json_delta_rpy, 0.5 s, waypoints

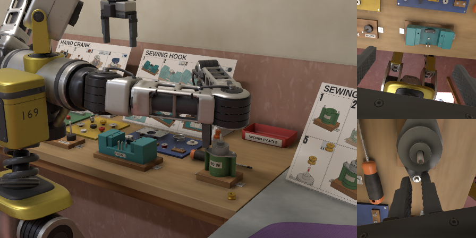R 376 -273 106, 0 0 -100, -90 -43 0, 15. L 347 52 367, 0 0 -100, 0 -100 0, 110. Base. Camera -675 -1096 608, 71 63 -31, 66 -75 0

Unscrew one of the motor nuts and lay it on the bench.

{"right": {"position": {"x": 0.9, "y": -2.2, "z": -5.5}, "rotation": {"roll": 0.0, "pitch": -0.1, "yaw": -36.4}}, "left": {"position": {"x": -0.1, "y": 0.0, "z": 0.3}}, "base": {"forward": -0.1, "left": 0.0, "turn_left": 0.0}}
